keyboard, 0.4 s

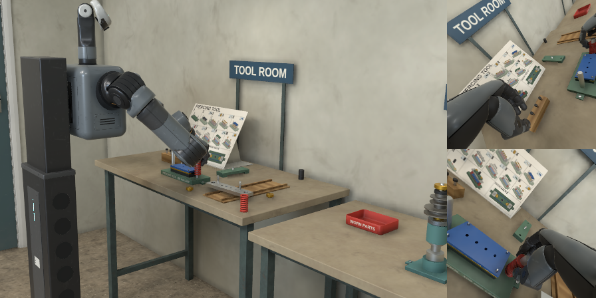R -105 508 2159, 1 100 2, 77 -2 64, 19, tips 17 30 123, 25 67 124, 6 65 124, -14 43 56. L -325 379 2488, 0 100 -1, -98 0 -21, 18, tips 17 -30 123, 25 -64 124, 6 -64 125, -13 -40 67. Base. Camera 1393, 0 20 98, 100 -1 0

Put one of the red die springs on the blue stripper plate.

R> f13 x13 thumb -4 -31 13 index 1 18 6 middle 0 16 6
